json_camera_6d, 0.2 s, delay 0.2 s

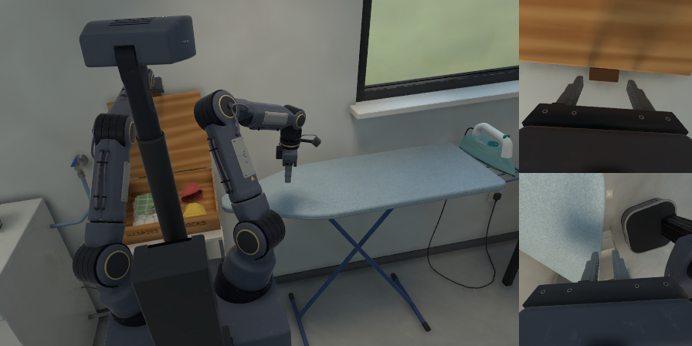R 99 14 1291, -2 86 52, -4 51 -86, 22. L -421 -316 1431, -15 -2 99, -98 17 -14, 74. Base. Camera 1745, -7 -84 -53
{"right": {"position": [0.099, 0.014, 1.291], "rotation": [0.999, 0.037, -0.027, -0.042, 0.514, -0.857], "gripper": 0.022}, "left": {"position": [-0.421, -0.316, 1.431], "rotation": [0.160, 0.986, 0.047, -0.976, 0.165, -0.141], "gripper": 0.074}, "base": [0.000, 0.000, 0.000]}

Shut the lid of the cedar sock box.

{"right": {"position": [0.099, 0.014, 1.291], "rotation": [0.999, 0.037, -0.027, -0.042, 0.514, -0.857], "gripper": 0.022}, "left": {"position": [-0.422, -0.317, 1.442], "rotation": [0.167, 0.985, 0.044, -0.976, 0.172, -0.136], "gripper": 0.074}, "base": [0.000, 0.000, 0.000]}
